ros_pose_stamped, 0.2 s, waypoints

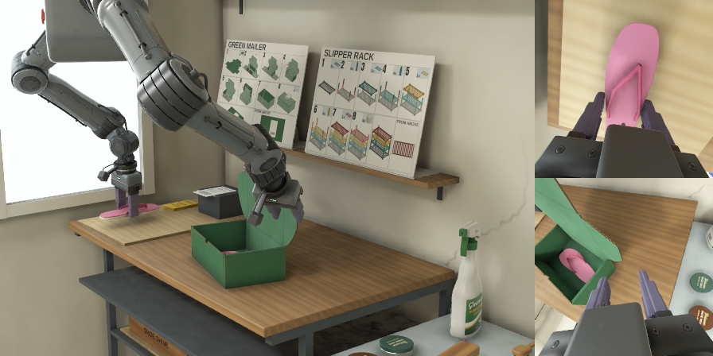R 413 -160 204, 39 62 -68, 82 -57 -4, 45. L 86 532 50, 1 12 -99, 49 -87 -10, 57. Base. Camera -10 -1869 695, 21 95 -23, 98 -22 0
right_pose: {position: {x: 0.4134, y: -0.1601, z: 0.2044}, orientation: {x: -0.816, y: -0.419, z: -0.344, w: 0.201}}
right_gripper: {position: 0.0452}
left_pose: {position: {x: 0.0860, y: 0.5324, z: 0.0499}, orientation: {x: -0.966, y: -0.251, z: -0.020, w: 0.055}}
left_gripper: {position: 0.0568}
base: {forward: 0.0000, left: 0.0000, turn_left: 0.000}

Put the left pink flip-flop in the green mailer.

right_pose: {position: {x: 0.4135, y: -0.1604, z: 0.2045}, orientation: {x: -0.816, y: -0.419, z: -0.344, w: 0.201}}
left_pose: {position: {x: 0.0919, y: 0.5100, z: 0.0792}, orientation: {x: -0.949, y: -0.292, z: 0.005, w: 0.119}}
left_gripper: {position: 0.0507}
base: {forward: 0.0000, left: 0.0001, turn_left: 0.000}
